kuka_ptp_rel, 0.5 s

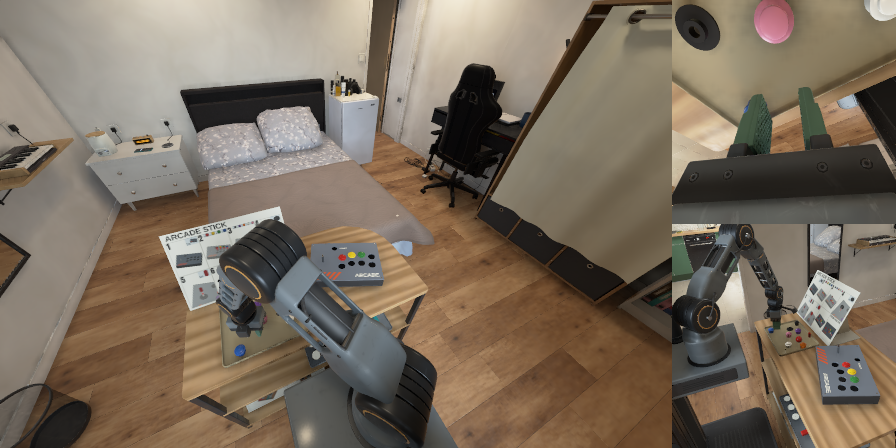R joints -37 44 109 0 28 59, 403 254 77, -1 -1 -100, -38 -93 1, 30. Torso joints 503. Base. Camera 16 133 817, 68 -30 -67, -40 -92 0

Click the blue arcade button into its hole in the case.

PTP_REL {A1 -6.37, A2 4.89, A3 -5.83, A4 0.10, A5 0.91, A6 6.28}
